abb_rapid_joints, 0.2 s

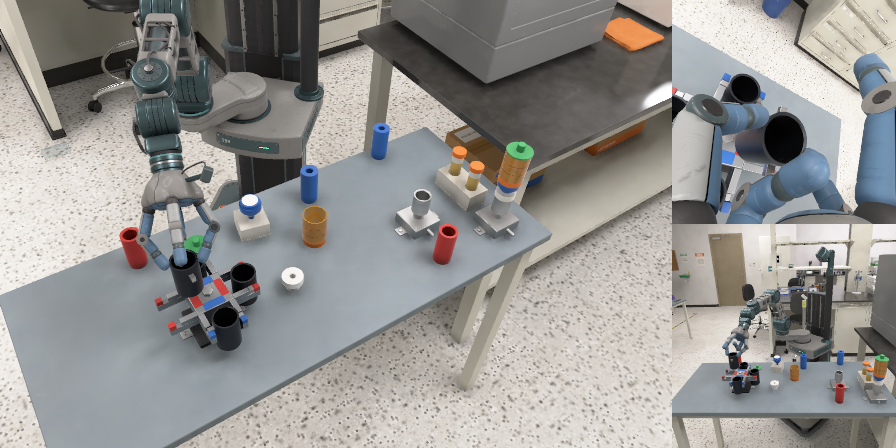R joints 32 -48 19 90 -10 21 86, 758 129 218, 67 36 -65, 47 -88 -1, 47, tips 0 -33 157, 93 0 158, 0 33 158, 24 0 99. Torso joints 500. Base. Camera 1386 514 1055, -68 -11 -73, -21 98 4
MoveAbsJ [32.3,-48.3,19.1,90.1,-10.0,21.4,86.4], vmax, fine, tool0;
g_MoveTo 47.2;
Set_thumb [0.0,-32.7,156.9];
Set_index [93.2,0.0,157.6];
Set_middle [0.0,33.5,158.0];
Set_ring [23.6,0.0,98.5];
Set_torso [499.7];
Set_base [0.0,0.0,0.0];

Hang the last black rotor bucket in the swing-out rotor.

MoveAbsJ [32.2,-44.3,23.7,85.5,-12.4,21.2,85.3], vmax, fine, tool0;
g_MoveTo 32.1;
Set_thumb [0.0,-27.2,155.5];
Set_index [93.1,0.0,157.6];
Set_middle [0.0,24.7,155.7];
Set_ring [23.5,0.0,98.9];
